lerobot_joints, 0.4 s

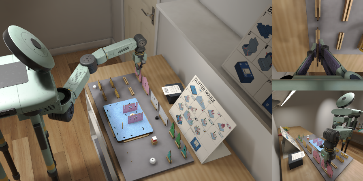R joints -56 98 86 52 87 98 94, 806 335 96, 0 0 -100, -100 1 0, 3. Torso joints 617. Base. Camera 173 -1180 1405, 28 69 -67, 93 -36 2
{"j1.pos": -56.3, "j2.pos": 97.8, "j3.pos": 85.6, "j4.pos": 52.2, "j5.pos": 86.7, "j6.pos": 98.2, "j7.pos": 94.1, "grip.pos": 3, "t1.pos": 617.3, "forward.pos": 0.0, "left.pos": 0.0, "turn_left.pos": 0.0}

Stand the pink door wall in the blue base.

{"j1.pos": -55.4, "j2.pos": 99.8, "j3.pos": 84.8, "j4.pos": 50.1, "j5.pos": 85.9, "j6.pos": 100.2, "j7.pos": 95.0, "grip.pos": 0, "t1.pos": 617.4, "forward.pos": 0.0, "left.pos": 0.0, "turn_left.pos": 0.0}
